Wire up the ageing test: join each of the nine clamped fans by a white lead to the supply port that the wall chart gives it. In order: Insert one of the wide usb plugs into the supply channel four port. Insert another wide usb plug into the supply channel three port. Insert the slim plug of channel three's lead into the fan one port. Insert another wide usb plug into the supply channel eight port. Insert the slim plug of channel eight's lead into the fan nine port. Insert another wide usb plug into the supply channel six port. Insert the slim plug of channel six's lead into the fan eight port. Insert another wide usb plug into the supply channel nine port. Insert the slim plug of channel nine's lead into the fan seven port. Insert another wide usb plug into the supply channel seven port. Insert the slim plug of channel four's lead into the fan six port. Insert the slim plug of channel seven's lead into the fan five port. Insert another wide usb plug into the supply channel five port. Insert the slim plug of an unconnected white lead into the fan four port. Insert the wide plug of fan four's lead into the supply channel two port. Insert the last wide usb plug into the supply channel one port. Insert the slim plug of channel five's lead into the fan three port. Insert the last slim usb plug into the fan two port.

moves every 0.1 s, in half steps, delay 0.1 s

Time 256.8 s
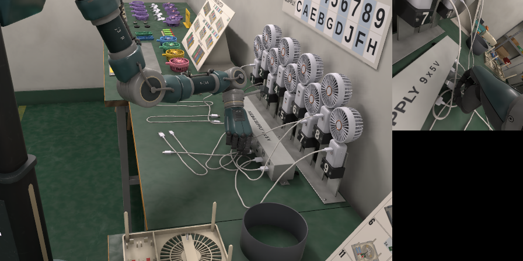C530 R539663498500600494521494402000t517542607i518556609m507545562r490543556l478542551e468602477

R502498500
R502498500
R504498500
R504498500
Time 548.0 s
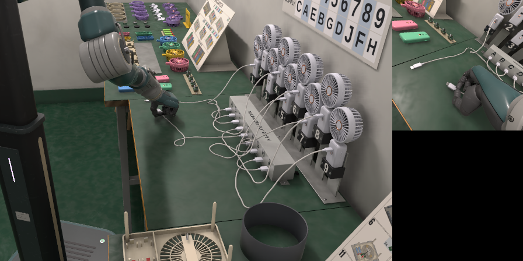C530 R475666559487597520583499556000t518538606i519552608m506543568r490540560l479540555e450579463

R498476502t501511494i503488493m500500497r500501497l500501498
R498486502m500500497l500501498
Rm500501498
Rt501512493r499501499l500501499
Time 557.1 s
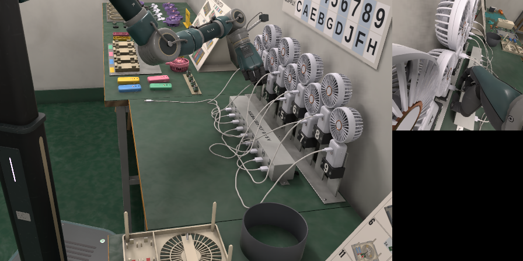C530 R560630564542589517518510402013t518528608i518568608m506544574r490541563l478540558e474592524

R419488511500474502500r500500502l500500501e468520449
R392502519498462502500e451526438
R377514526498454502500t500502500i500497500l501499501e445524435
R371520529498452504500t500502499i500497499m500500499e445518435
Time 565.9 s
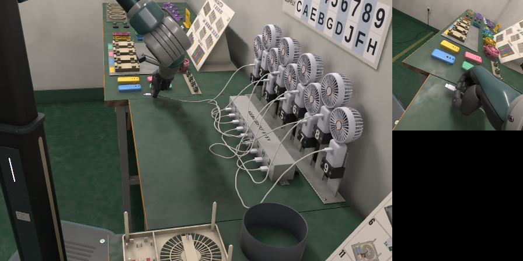C530 R464662588476597497486500599000t518537606i520552608m507544569r490541561l478540555e482578493

Rt501508496i501492495m500500498r500500498l501500498
R496498498
R498488498t501509495m500501498r500501498
R500478500496504500500t501510495i502491494l500501499
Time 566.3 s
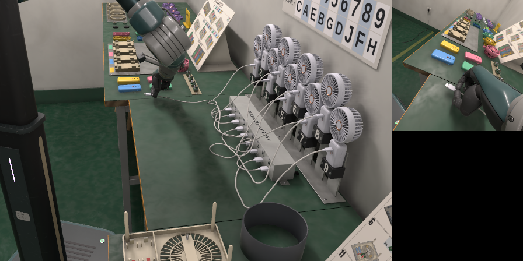C530 R464661587476597497486500599000t518537606i519552608m507544567r490541559l479540553e482578493

R508468501480520500500e487510493
R522464502464540501500t501511494i502490493m500500498r499501499l500501499e478522500
R532468501456556502500t501512494i502489493r499501498l500500499e485522513
R540474499455564506500t501512493e494518524
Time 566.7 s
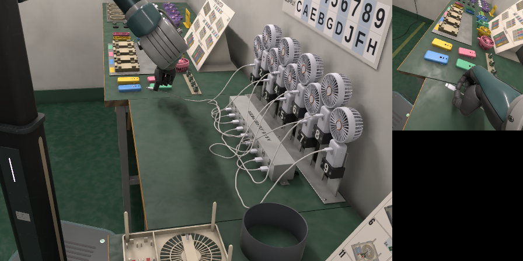C530 R468655587473595485506518598000t518538606i519552608m507545565r490543558l478542552e480579492

R545476496463572509500t502513493i502488492r500499500
R549476492475576510500t502514492i502487491m500500501
R549474488485578509500r500500501l501500501
R547472486493578507500t502515491i503486490m500500502r500500501
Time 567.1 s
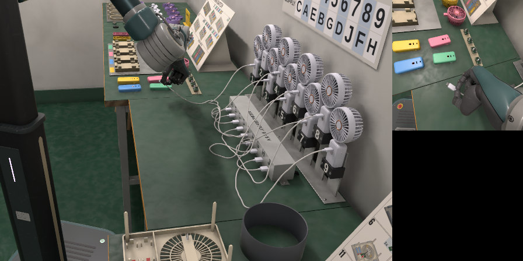C530 R477649586456588482551541575000t517538606i519552608m507545564r490542557l478541552e478582494

R547472486498578506500i503485490
R547474486500578504500t502516490i503485489
R545472488502576504500
R543472488502576502500t503517489i504484487
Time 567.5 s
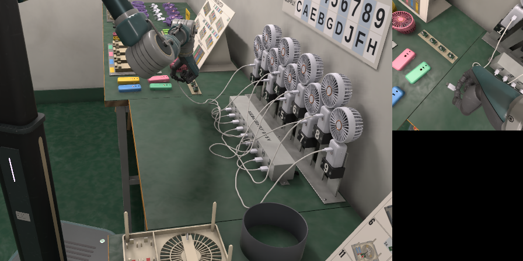C530 R488643584449586509582545535000t517538606i519552609m507545566r490542558l479541553e472586490

R543472488504578498500
R541474487507578493500t503518489i504483487m500500499
R539474487507576487500
R535474489508574479500t503519488i504482486
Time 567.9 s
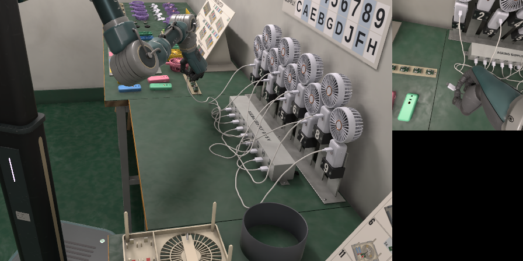C530 R498637582465585539589543486000t517538606i519552609m507545565r490542558l479541553e462592489

R533476493509570467500t503520487i504481485r500500499
R530478497506564458500e449534534
R538476497498564456500t504521486i505480484m500500499r500501499l500500499e467530553
R554472499493564459500e487526577
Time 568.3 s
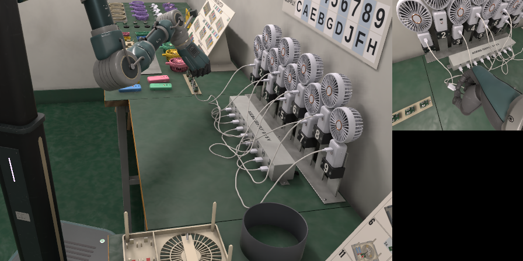C530 R508632581510586550579523444000t517539607i519552609m507545565r490542558l479541553e450599494

R570468500492562473500t504522484i505479482e512518593
R582466499493560485500e534508601
R589466497494554496500t504521485i505480483m500500499r500500499e548496600
R589468495496548502500t503517489i504483487m500501498r500501498l500501499e554484593
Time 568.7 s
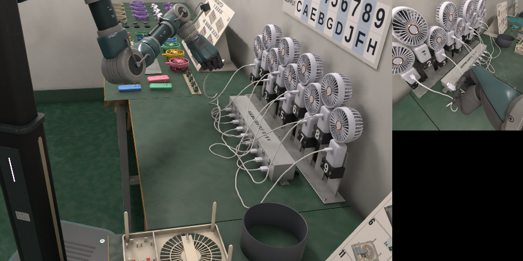C530 R525625579544584533548508413000t517539607i519552609m507545564r490543557l478541552e451603512

R583470495498542504500t502513492i503487490l500501498e555476585
R577474496499536508500t502512493i503488491e556468577
R568482498499526514500e557464567
R560490499496518518500e555460557
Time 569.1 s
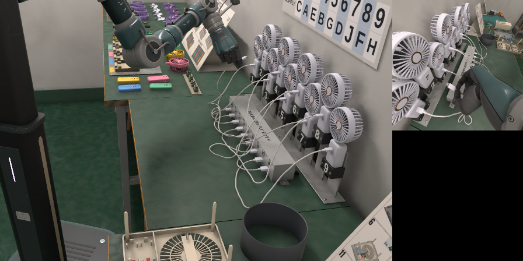C530 R541621578548586519523508403000t517538607i519552609m507546562r490544555l478542550e462599531

R544498500496508520500l500500501
R530502501496502518500
hold
R502498498
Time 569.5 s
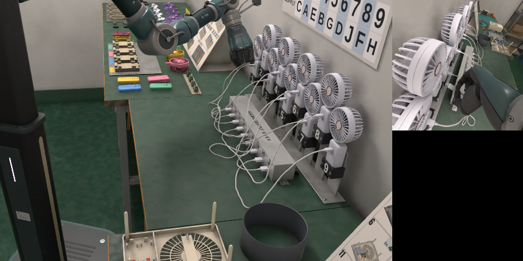C530 R552620578536593512513508401000t517538607i519552609m507546562r490544555l478542551e472591540

hold
hold
R500500502502498500500t502511494i503489493
R502502504504498500500t501509495i502490494
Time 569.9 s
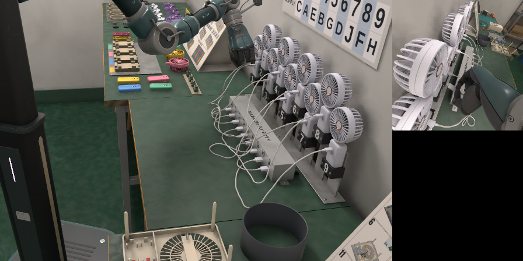C530 R552620578536593513514508401000t517538607i519552609m507546562r490544555l478542551e472591540

R502502504506498501500i502491494
R502502504506498501500t501508495
R502502504504498498500t501508496i501492495
R502502504504498498500
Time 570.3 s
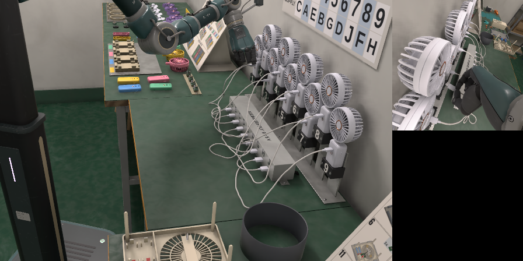C530 R553621580535592517515512402000t517538607i519552609m507546562r490544555l478542551e472591541

R502502502t501507496
R502500500
R504498500
hold
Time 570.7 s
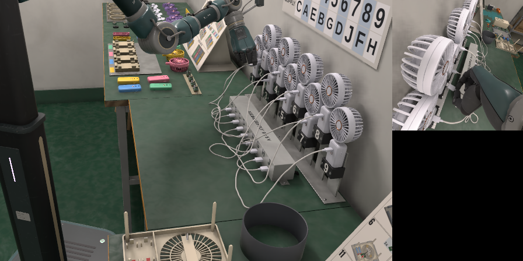C530 R554622581535592518516513402000t517538607i519552609m507546562r490544555l478542551e472591541

R502498498
R502498498
R502498500
R502496500
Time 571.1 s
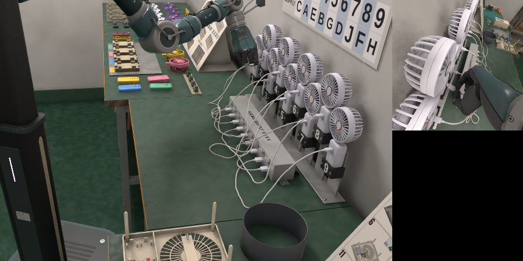C530 R555622581535592518516513402000t517538607i519552609m507546562r490544555l478542551e473590542

R502492500t502508495i502492494
R502490500t502509495i502491494
R502488500t502511494i502489493
R504486500t502512493i503488492
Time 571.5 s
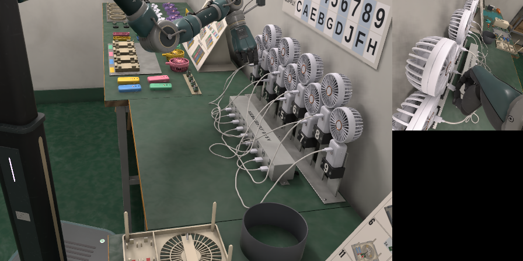C530 R555622581535592518516513402000t517538607i519552609m507546562r490544555l478542551e473590542

R504486500t503513492i503487490
R504486500t503513492
R504486498
R506486499
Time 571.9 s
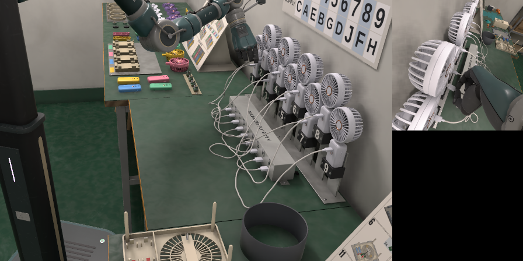C530 R555620581535592518516513402000t516538607i519552609m507545562r490544555l478542551e473590542

R504486498
R504486496
R504486494
R504486494
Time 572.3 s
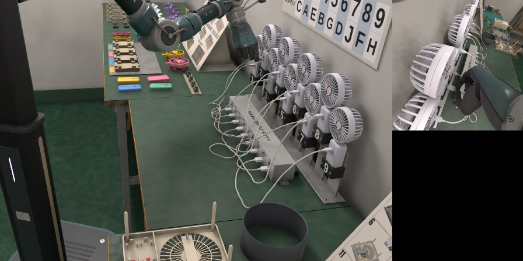C530 R555618581535592518516513402000t516538607i519552609m507545562r490544555l478542551e474589542

hold
hold
hold
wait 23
R506496501t504516490i504484488m500500501r500499501
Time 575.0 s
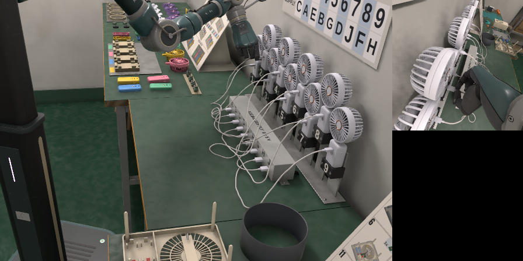C530 R556618580535592518516513402000t516538607i519552609m507545562r490544555l478542551e474589542

R510496503t505523484i506478481
R514494505t505524483i506477480
R518494506t505524482
R520494506
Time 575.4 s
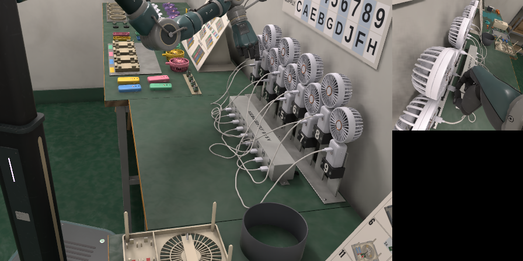C530 R556618581535592518516513402000t516539607i519553609m507545563r490543556l478542551e474589543

R520494506
R520496506
hold
hold
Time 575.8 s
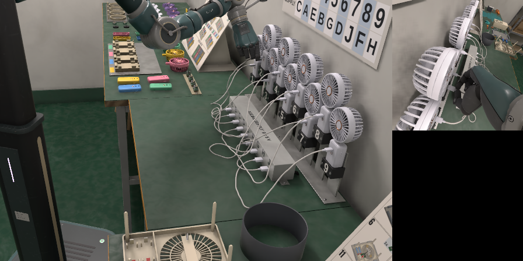C530 R556618581535592518516513402000t516539607i519553609m507545563r490543556l478542551e475588543

hold
hold
R514494505
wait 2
R506494502t505521485i505479482m500499501l501499501
R498494502t503508493i502493491m500498503r500500503l500500502
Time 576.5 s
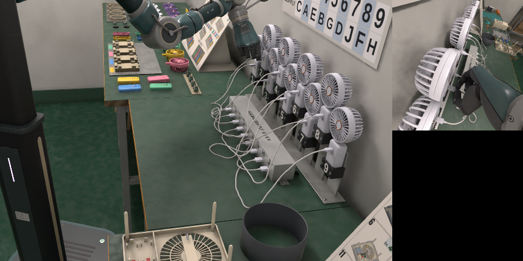C530 R557618581535592518516513402000t516539607i519553609m507545563r490543556l478542551e475588543

R496496502t501493499i499510497m499499508r500499504l501497505
Rt501487500i498516499m499499509r500498508l500498504
Rt500484503i498517501
R494492498t500488503l500500502
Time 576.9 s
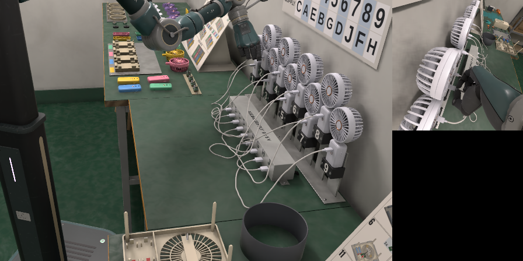C530 R557618581535592518516513402004t517534605i518561607m506543571r490541561l478540555e475589543

R490484495t500496500i500502500m500500502r500500502
R482476494t500500499l501500502
R457474490l501500502
R429476484e472526470
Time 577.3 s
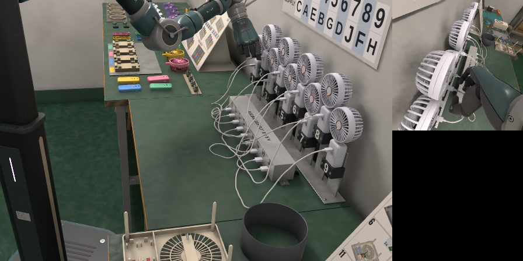C530 R556615581535592518516513402019t517523607i517571608m506543574r490541566l478539557e474589542

R407484480500498500500l500500501e441542481
R396494477e401554512
R388506474500496500500e380554518
R388512472500494500500e386544498
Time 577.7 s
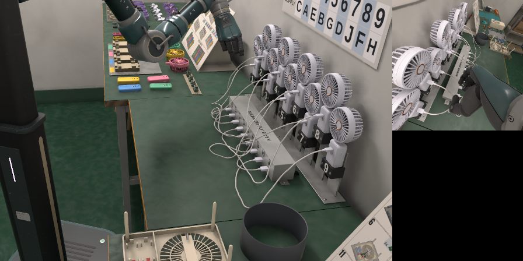C530 R538611577535592519517514402018t517524607i517570608m506543574r490541566l478539559e461598540

R392518469498488500500e400536468
R396524467498482500500e410530444
R396532467500478500500e412522428
R396536469500476500500e410514420
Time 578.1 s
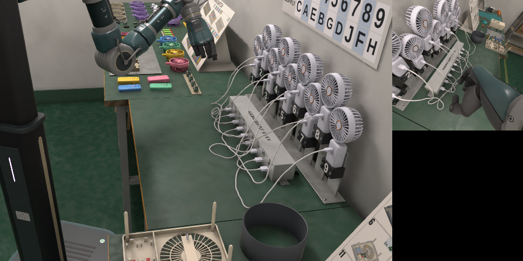C530 R515615571534592522526513404018t517524607i517570608m506543574r490541566l478539559e438606533

R398536469500476500500e426504401
R402534472500476502500e447494391
R420530475500480502500e470488403
R441522481500484502500e486488425
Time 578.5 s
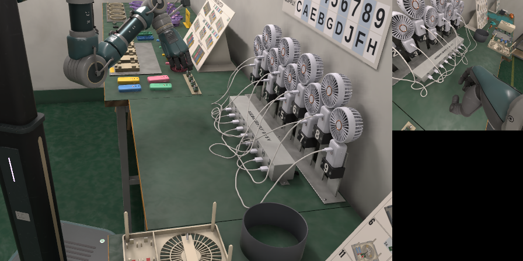C530 R493623565529592528543513411018t517524607i517570608m506543574r490541566l478539559e422608513

R469512491e498492458
hold
R498500502500500500500
hold
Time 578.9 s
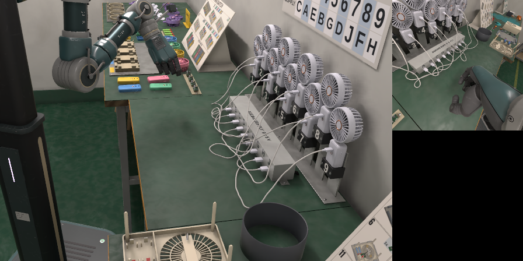C530 R485626563527592530549514414018t517524607i517570608m506543574r490541566l478539559e420606502

hold
hold
hold
hold
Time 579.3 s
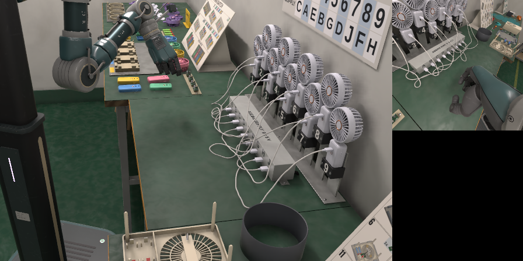C530 R485626563527592530549514414018t517524607i517570608m506543574r490541566l478539559e420606503

hold
hold
hold
hold
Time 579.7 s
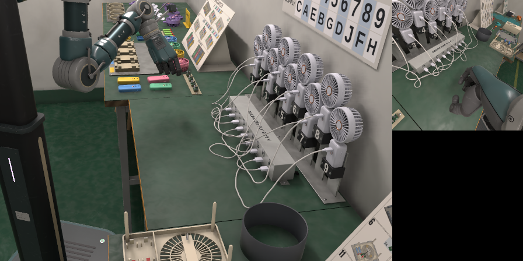C530 R485626563527592530549514414018t517524607i517570608m506543574r490541566l478539559e420606503

done
